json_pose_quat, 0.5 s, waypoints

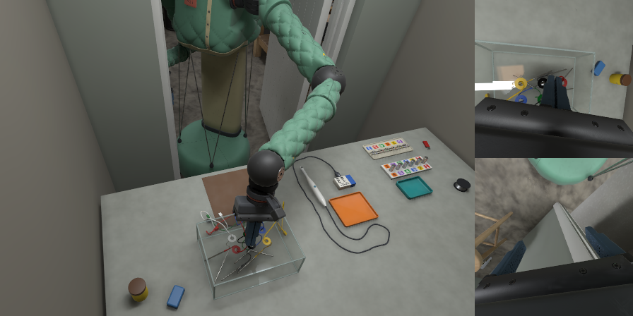R 305 -158 674, 13 10 -99, -18 98 8, 110. L 1009 600 947, 43 7 -90, 51 -84 18, 2. Camera 1409 684 1678, -65 -23 -72, -39 92 6
{"right": {"position": [0.305, -0.158, 0.674], "rotation": [0.069, -0.088, 0.993, 0.045], "gripper": 0.110}, "left": {"position": [1.009, 0.600, 0.947], "rotation": [0.030, 0.933, 0.282, 0.221], "gripper": 0.002}}

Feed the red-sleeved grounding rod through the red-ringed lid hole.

{"right": {"position": [0.306, -0.159, 0.673]}, "left": {"position": [1.020, 0.580, 0.924], "rotation": [-0.034, 0.930, 0.294, 0.220], "gripper": 0.004}}
